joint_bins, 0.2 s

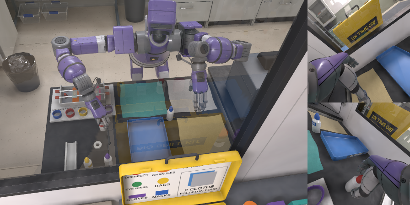R joints 73 93 -34 119 96 -53 -4, 476 -331 70, 2 1 -100, 86 50 2, 56, tips 15 12 124, 23 83 125, 6 83 126, -10 40 66. L joints 150 36 -77 105 79 -97 67, 546 88 262, 0 0 -100, -100 0 0, 96, tips 15 12 123, 21 -106 124, 4 -106 125, -13 -107 122. Torso joints 236. Base. Camera 1295 -255 1169, -63 14 -76, 16 99 5

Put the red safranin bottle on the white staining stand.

124 128 124 128 125 134 128 150 128 128 128 128 128 128 128 128 128 128 128 128 128 128 128 128 128 128 128 255 128 128 128 128 128 128 128 128 128 128 128 128 128 128 128 128
